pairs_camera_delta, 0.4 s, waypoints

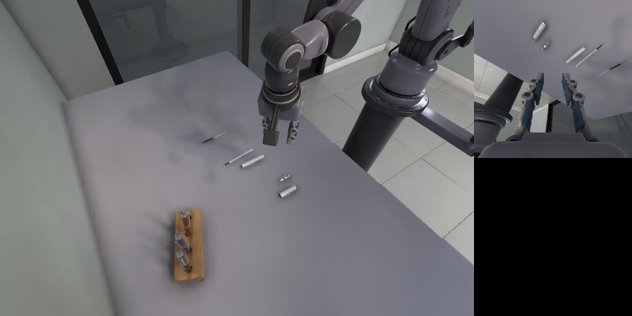R 99 -54 576, 14 44 89, -95 -20 25, 35. Camera 585, -1 -62 -78

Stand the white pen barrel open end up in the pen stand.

position x=-64 y=+15 z=+54 rotation rx=+5.7 ry=+18.3 rz=+20.7 grip=-10
